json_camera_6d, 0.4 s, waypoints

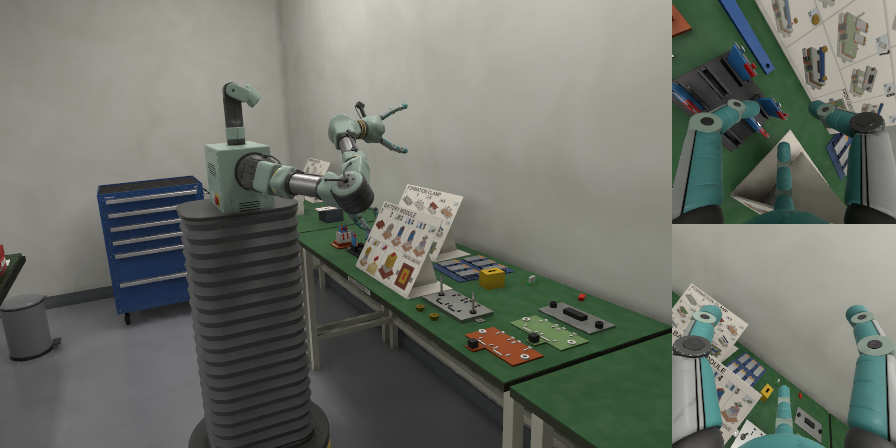R 194 -315 1695, 75 -13 65, 66 11 -74, 142, tips 0 -82 147, 71 41 147, -71 41 147. L 159 9 2277, 62 65 43, 67 -73 13, 63, tips 0 40 146, 34 -20 147, -34 -20 147. Base. Camera 1504, -6 -97 -24
{"right": {"position": [0.194, -0.315, 1.695], "rotation": [-0.025, -0.985, -0.171, 0.664, 0.112, -0.740], "gripper": 0.142, "thumb": [0.000, -0.082, 0.147], "index": [0.071, 0.041, 0.147], "middle": [-0.071, 0.041, 0.147]}, "left": {"position": [0.159, 0.009, 2.277], "rotation": [-0.398, -0.208, 0.893, 0.672, -0.729, 0.130], "gripper": 0.063, "thumb": [0.000, 0.040, 0.146], "index": [0.034, -0.020, 0.147], "middle": [-0.034, -0.020, 0.147]}, "base": [0.000, 0.000, 0.000]}

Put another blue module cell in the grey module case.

{"right": {"position": [0.194, -0.314, 1.695], "rotation": [-0.025, -0.985, -0.172, 0.664, 0.112, -0.740], "gripper": 0.142, "thumb": [0.000, -0.082, 0.147], "index": [0.071, 0.041, 0.147], "middle": [-0.071, 0.041, 0.147]}, "left": {"position": [0.191, 0.042, 2.298], "rotation": [-0.398, -0.200, 0.895, 0.671, -0.729, 0.136], "gripper": 0.063, "thumb": [0.000, 0.040, 0.147], "index": [0.034, -0.020, 0.147], "middle": [-0.035, -0.020, 0.147]}, "base": [0.000, 0.000, 0.000]}
